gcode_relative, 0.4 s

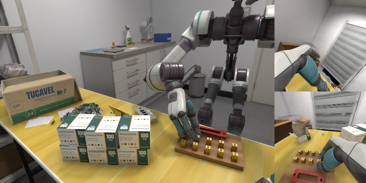R 883 -28 42, 1 56 -83, 100 -5 -2, 2, tips 21 42 153, 24 74 155, 8 55 93. L 702 122 468, 76 -48 -44, -59 -79 -15, 119, tips 21 14 152, 30 -130 154, 6 -130 154. Camera 1383 66 396, -78 -50 -37, -52 85 -5

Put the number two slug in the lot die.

T1 G91 G1 X0.1 Y-0.1 Z3.0 A0.0 B0.0 C0.0 S0.0
T1 M100 (thumb) -0.6 9.0 -2.8
T1 M100 (index) 1.1 -7.8 -2.9
T1 M100 (middle) 0.0 -0.1 -5.4
